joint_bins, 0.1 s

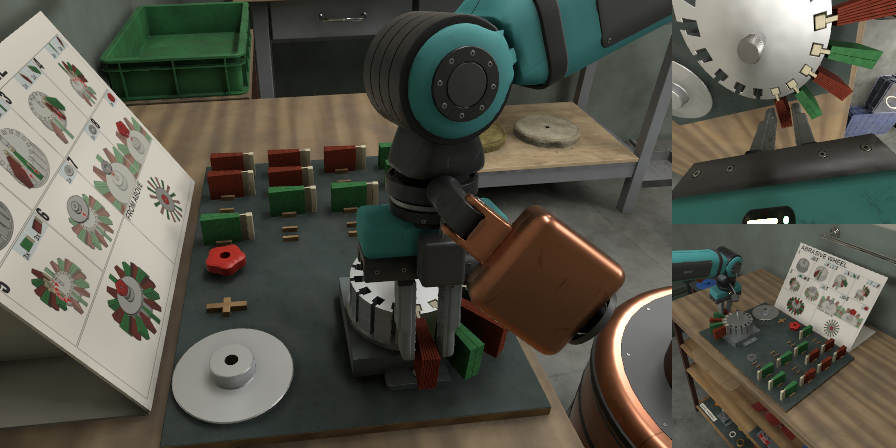R joints -22 9 98 12 70 -78, 686 305 82, -2 21 -98, -99 -11 0, 22. Camera 755 647 441, 2 -82 -57, -100 -1 -1

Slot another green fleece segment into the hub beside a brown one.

129 127 123 127 135 132 52
